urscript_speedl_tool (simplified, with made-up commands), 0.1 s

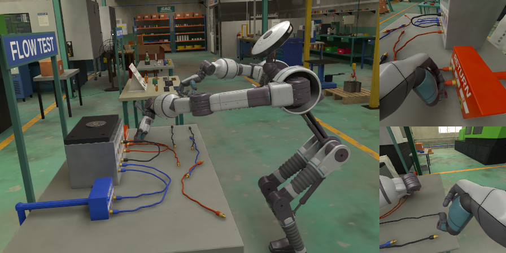R -50 466 2282, -18 84 -52, -94 0 33, 10, tips 24 37 133, 26 80 135, 9 54 93. L -357 664 1995, -54 84 -3, -23 -11 97, 0, tips 25 -47 133, 28 -66 135, 9 -56 79. Base. Camera 667, -1 28 96, 100 5 0

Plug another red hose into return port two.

right: speedl(in_tool([0.000, 0.000, 0.000, 0.00, 0.00, 0.00]), a=5)
right: rq_move(233)
right: set_thumb([0.000, 0.000, 0.000])
right: set_index([0.000, 0.000, 0.000])
right: set_middle([0.000, 0.000, 0.000])
left: speedl(in_tool([-0.032, -0.001, -0.020, 0.00, 0.00, 0.00]), a=5)
left: rq_move(255)
left: set_thumb([0.000, 0.000, 0.000])
left: set_index([0.000, 0.000, 0.000])
left: set_middle([0.000, 0.000, 0.000])
set_base([0.000, 0.000, 0.00])
